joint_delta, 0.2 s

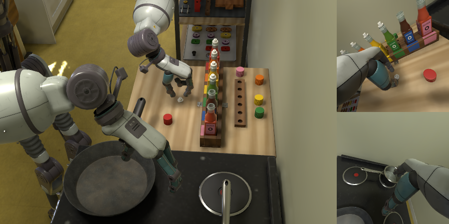R joints 100 49 -84 94 -116 71 -132, 806 -245 324, 0 0 -100, 100 0 0, 119, tips 21 -14 152, 30 130 154, 6 130 155. L joints 73 59 -90 126 29 -90 107, 554 257 47, 1 0 -100, -82 -57 0, 14, tips 21 -34 153, 23 -83 155, 9 -54 92. Torso joints 555. Base. Camera 1191 -673 1084, -42 56 -71, 83 55 -5

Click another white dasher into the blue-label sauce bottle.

R500500500499500500500500i500500500m500500500 L495497498492495506500494t500495500i500505500m500500500 B500500500
